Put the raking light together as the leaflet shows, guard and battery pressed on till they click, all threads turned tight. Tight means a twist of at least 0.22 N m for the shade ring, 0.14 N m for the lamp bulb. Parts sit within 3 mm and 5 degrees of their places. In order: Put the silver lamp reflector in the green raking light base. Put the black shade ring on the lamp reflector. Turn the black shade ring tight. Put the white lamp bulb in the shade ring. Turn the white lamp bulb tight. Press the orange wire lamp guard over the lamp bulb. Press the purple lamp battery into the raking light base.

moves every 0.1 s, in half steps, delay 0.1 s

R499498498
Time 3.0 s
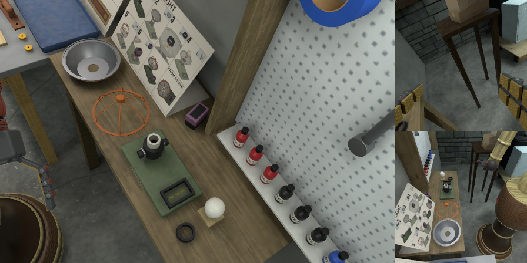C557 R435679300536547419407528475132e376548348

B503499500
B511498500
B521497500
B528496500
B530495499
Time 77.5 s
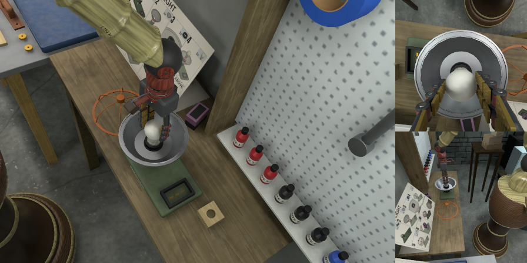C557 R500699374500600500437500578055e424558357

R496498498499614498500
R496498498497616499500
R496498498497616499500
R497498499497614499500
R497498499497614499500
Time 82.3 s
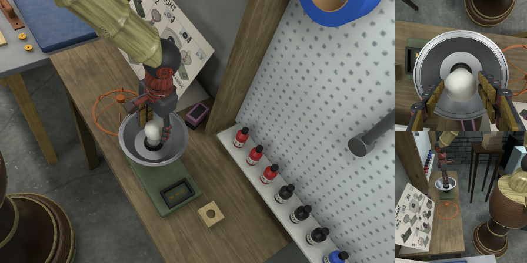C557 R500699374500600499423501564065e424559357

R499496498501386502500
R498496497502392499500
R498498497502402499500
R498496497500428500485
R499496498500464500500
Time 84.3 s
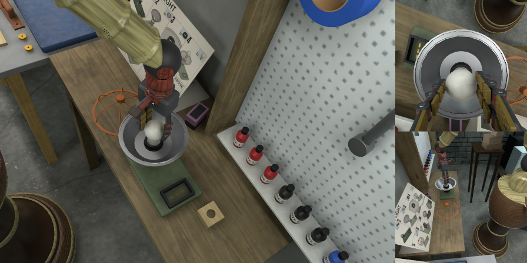C557 R500699374500600500423500563055e424559357

R496498498499614498500
R496498498499614498500
R496498498499614498500
R496498498497616499500
R496498498497616499500
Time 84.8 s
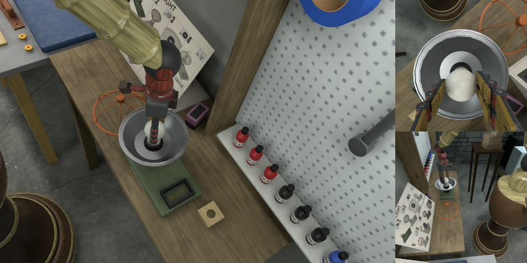C557 R500699374500600500514500599055e424559357

R496498498497616499500
R497496499498614501500
R497496499498614501500
R497496499498614501500
R497496499498616501500
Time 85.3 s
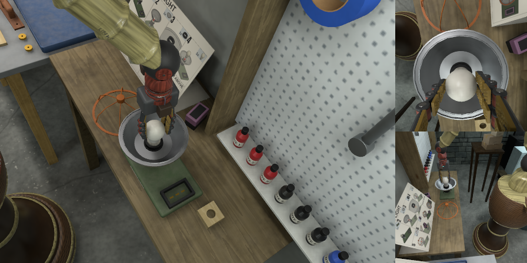C557 R500700374501600500592499540055e424559357

R497496499500616500500
R497496499500616500500
R497496499500614500500
R497496499500608500500
R497496499500598500500
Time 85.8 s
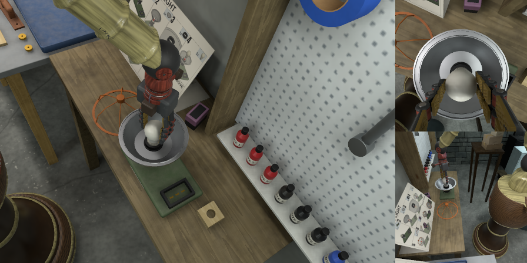C557 R500700374501600499582499442055e424559357

R497496499500572500500
R499496498500536500500
hold
hold
R499496498500500500510
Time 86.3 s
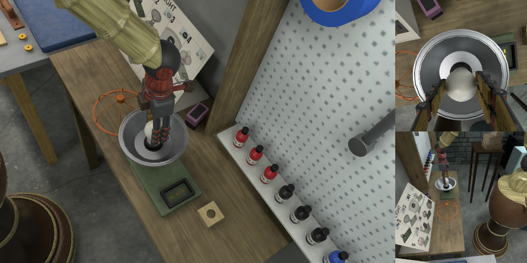C557 R500700374500600500543499410055e424559357

hold
hold
hold
hold
hold
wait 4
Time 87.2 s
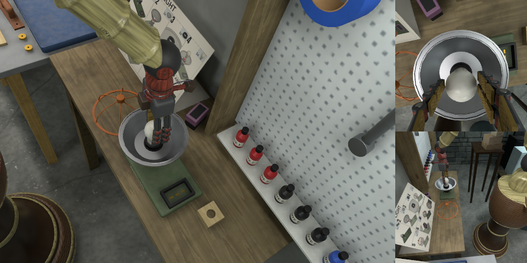C557 R500700374500600499543499410065e424559357

R496498498500494500500
R496498498500464500500
R496496498500428500500
R498496497500398500500
R499496498501384502500
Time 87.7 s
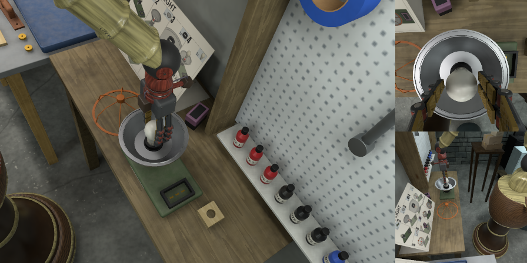C557 R500700374500600499564499423065e424559357

R499498498501378502500
R499496498501376502500
R498496497500376500500
R498496497502376499500
R496498498501376502500
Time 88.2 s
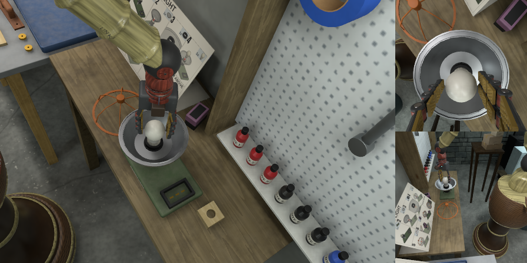C557 R500700375500600499598500518065e424559357

R498498497501376502500
R499498498500376500500
R498496497500376500500
R498496497500376500500
R498496497501376502500
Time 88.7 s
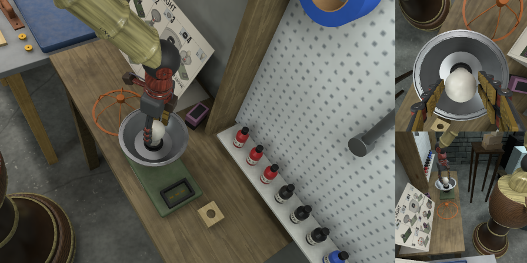C557 R500700375500600499528500596065e424559357

R498496497501376502500
R499496498500376500500
R499498498500376500500
R497498499500378500500
R498496497500388500500
